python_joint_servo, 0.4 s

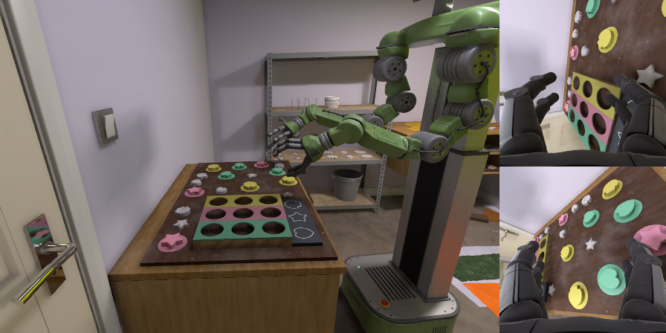R joints 7 -28 66 71 43 -64 123, 639 -180 160, 82 25 -51, -13 -79 -60, 126, tips 18 -74 147, 18 74 147, -18 74 147, -18 -74 147. L joints 3 -19 57 74 43 -66 6, 658 142 171, 81 -31 -49, -54 -8 -84, 86, tips 18 54 147, 18 -48 147, -18 -48 147, -18 48 147. Torso joints 739. Base. Camera 857 999 456, -8 -94 -33, -99 10 -3
right.servo_j([0.129, -0.481, 1.147, 1.231, 0.755, -1.121, 2.146])
right.gripper.move(0.126)
right.move_thumb(0.018, -0.074, 0.147)
right.move_index(0.018, 0.074, 0.147)
right.move_middle(-0.018, 0.074, 0.147)
right.move_ring(-0.018, -0.074, 0.147)
left.servo_j([0.058, -0.339, 1.001, 1.288, 0.753, -1.150, 0.105])
left.gripper.move(0.086)
left.move_thumb(0.018, 0.054, 0.147)
left.move_index(0.018, -0.048, 0.147)
left.move_middle(-0.018, -0.048, 0.147)
left.move_ring(-0.018, 0.048, 0.147)
torso.move(0.739)
base.move(0.000, 0.000, 0.000)

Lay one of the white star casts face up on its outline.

right.servo_j([0.087, -0.326, 1.223, 0.990, 0.708, -1.594, 2.169])
left.servo_j([-0.032, -0.114, 1.073, 0.945, 0.714, -1.624, 0.410])
left.gripper.move(0.057)
left.move_thumb(0.018, 0.040, 0.147)
left.move_index(0.018, -0.033, 0.147)
left.move_middle(-0.018, -0.033, 0.147)
left.move_ring(-0.018, 0.033, 0.147)
